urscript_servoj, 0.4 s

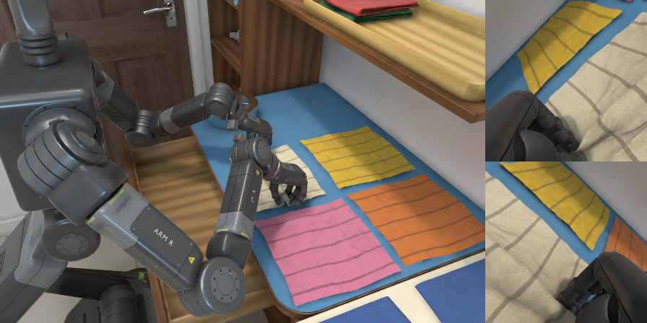R joints 41 29 -50 111 18 -82 48, 495 -104 776, 4 0 -100, 99 12 4, 14, tips 14 20 125, 21 49 125, 4 48 126, -13 48 122, -28 49 109. L joints 29 15 -31 110 10 -86 26, 501 102 777, 4 0 -100, -99 17 -4, 0, tips 15 -32 127, 21 -47 125, 4 -48 126, -13 -47 122, -27 -49 110. Torso joints 237. Base. Camera 150 -773 1470, 25 75 -61, 94 -34 -3
servoj([0.7173, 0.5126, -0.8789, 1.9410, 0.3143, -1.4379, 0.8373]) # right
rq_move(218) # right
set_thumb([0.014, 0.020, 0.125]) # right
set_index([0.021, 0.049, 0.125]) # right
set_middle([0.004, 0.048, 0.126]) # right
set_ring([-0.013, 0.048, 0.122]) # right
set_little([-0.028, 0.049, 0.109]) # right
servoj([0.5084, 0.2682, -0.5325, 1.9150, 0.1774, -1.4972, 0.4479]) # left
rq_move(254) # left
set_thumb([0.015, -0.032, 0.127]) # left
set_index([0.021, -0.047, 0.125]) # left
set_middle([0.004, -0.048, 0.126]) # left
set_ring([-0.013, -0.047, 0.122]) # left
set_little([-0.027, -0.049, 0.110]) # left
set_torso([0.237])
set_base([0.000, 0.000, 0.0000])

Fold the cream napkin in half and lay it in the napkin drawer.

servoj([0.7133, 0.5134, -0.8809, 1.9379, 0.3068, -1.4294, 0.8394]) # right
rq_move(255) # right
set_thumb([0.020, 0.067, 0.106]) # right
set_index([0.019, 0.027, 0.115]) # right
set_middle([0.005, 0.037, 0.119]) # right
set_ring([-0.013, 0.047, 0.122]) # right
set_little([-0.028, 0.050, 0.109]) # right
servoj([0.5037, 0.2698, -0.5340, 1.9083, 0.1713, -1.4823, 0.4479]) # left
rq_move(255) # left
set_thumb([0.019, -0.072, 0.110]) # left
set_index([0.019, -0.033, 0.117]) # left
set_middle([0.005, -0.039, 0.121]) # left
set_base([0.000, 0.000, -0.0001])
